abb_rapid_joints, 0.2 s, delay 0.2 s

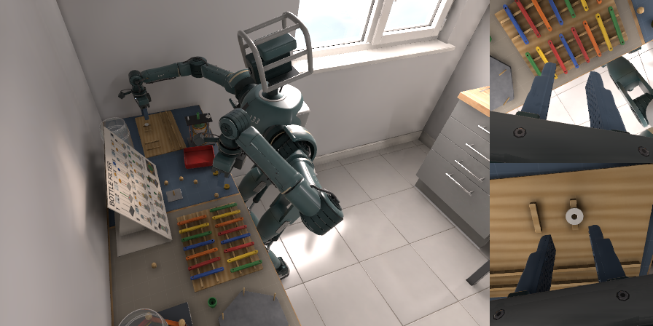R joints 87 66 -90 68 -90 87 -9, 491 -518 75, 0 0 -100, 19 -98 0, 36. L joints 136 73 -90 120 -55 110 16, 303 287 340, 13 -11 -98, -65 -76 0, 32. Torso joints 333. Base. Camera 461 874 979, -26 -68 -69, -94 34 2
T_ROB_R: MoveAbsJ [86.8,66.5,-89.9,67.9,-90.2,87.1,-9.5], vmax, fine, tool0;
T_ROB_R: g_MoveTo 35.7;
T_ROB_L: MoveAbsJ [136.4,72.8,-90.0,120.5,-55.2,109.6,16.5], vmax, fine, tool0;
T_ROB_L: g_MoveTo 32.4;
Set_torso [332.7];
Set_base [0.0,0.0,0.0];

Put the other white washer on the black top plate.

T_ROB_R: MoveAbsJ [85.3,65.5,-90.1,65.9,-90.1,85.2,-10.2], vmax, fine, tool0;
Set_base [-0.1,-0.1,0.0];
